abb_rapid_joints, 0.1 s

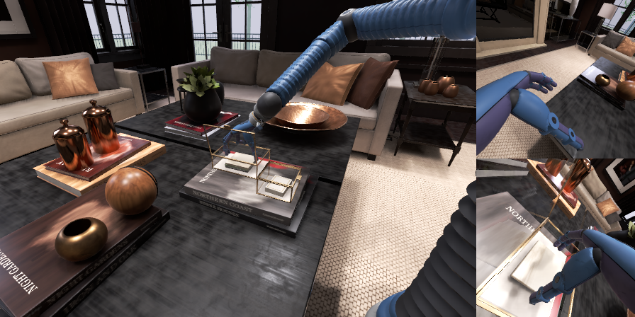R joints 19 88 -41 111 32 -54 92, 554 -675 569, 0 0 -100, 74 -67 0, 110, tips 15 -21 141, 24 104 142, 6 104 142, -9 32 70. L joints 27 15 -14 119 34 -74 65, 715 67 748, 12 -80 -58, -96 -25 14, 116, tips 15 27 139, 23 -111 142, 6 -111 142, -11 -111 137. Torso joints 222. Camera 804 132 1020, -24 -84 -48, -96 28 0
T_ROB_R: MoveAbsJ [18.5,88.1,-40.9,111.2,32.1,-54.4,91.5], vmax, fine, tool0;
T_ROB_R: g_MoveTo 110.3;
T_ROB_R: Set_thumb [15.0,-21.1,140.6];
T_ROB_R: Set_index [24.0,104.0,141.9];
T_ROB_R: Set_middle [5.8,104.5,141.7];
T_ROB_R: Set_ring [-8.5,31.8,69.7];
T_ROB_L: MoveAbsJ [27.1,15.5,-13.9,118.7,34.0,-73.8,65.1], vmax, fine, tool0;
T_ROB_L: g_MoveTo 116.2;
T_ROB_L: Set_thumb [15.1,26.8,138.8];
T_ROB_L: Set_index [23.1,-110.8,142.2];
T_ROB_L: Set_middle [6.0,-110.8,142.1];
T_ROB_L: Set_ring [-10.6,-111.5,137.5];
Set_torso [221.8];

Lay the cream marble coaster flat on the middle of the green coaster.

T_ROB_R: MoveAbsJ [19.2,91.4,-40.0,113.9,33.9,-55.3,91.9], vmax, fine, tool0;
T_ROB_R: g_MoveTo 110.2;
T_ROB_R: Set_thumb [14.9,-20.8,140.7];
T_ROB_R: Set_index [24.0,103.8,141.9];
T_ROB_R: Set_ring [-8.5,31.8,69.8];
